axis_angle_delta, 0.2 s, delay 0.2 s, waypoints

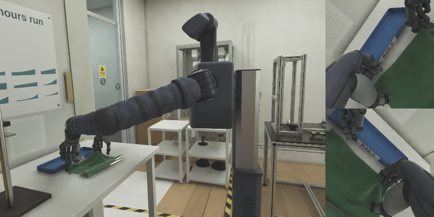R 606 13 44, 1 0 -100, 100 -6 1, 49, tips 15 15 124, 21 78 125, 4 79 125, -12 78 122, -27 80 109. L 670 155 44, 0 0 -100, -82 58 0, 48, tips 15 -15 125, 21 -79 125, 4 -78 126, -13 -79 121, -27 -81 109. Base. Camera 1 976 421, 26 -95 -14, -97 -26 -4

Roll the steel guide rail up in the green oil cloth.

right position: -3.4 0.4 2.1; rotation: -0.69 0.72 -0.06 0.1; gripper: 4.8; thumb: 0.0 0.0 0.0; index: 0.0 0.1 0.0; middle: 0.0 0.0 0.0; ring: 0.0 -0.1 0.0; little: 0.0 0.0 0.0
left position: -3.9 0.7 2.0; rotation: 0.09 0.89 -0.44 0.1; gripper: 4.9; thumb: 0.0 0.0 0.0; index: 0.0 0.0 0.0; middle: 0.0 0.0 0.0; ring: 0.0 0.0 0.0; little: 0.0 0.0 0.0
base: 0.0 0.0 0.0
